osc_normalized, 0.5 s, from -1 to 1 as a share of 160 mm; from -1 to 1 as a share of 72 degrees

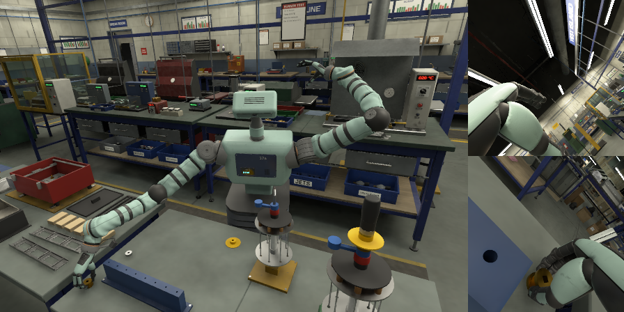R 624 -575 17, 0 1 -100, 97 -26 0, 19, tips 13 23 104, 20 55 105, 5 54 105. L -152 207 661, -38 -78 -50, 25 43 -87, 81, tips 13 10 103, 18 -89 104, 3 -90 105. Base. Camera 1229 134 812, -90 -19 -39, -19 98 -4

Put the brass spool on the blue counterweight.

[-0.003, 0.000, 0.120, 0.000, 0.000, 0.000, 0.97, 0.003, 0.021, -0.008, -0.001, -0.022, -0.010, 0.001, -0.018, -0.008, 0.000, 0.000, 0.000, 0.000, 0.000, 0.000, -1.00, 0.000, 0.000, 0.000, 0.000, 0.000, 0.000, 0.000, 0.000, 0.000, 0.000, 0.000, 0.000]
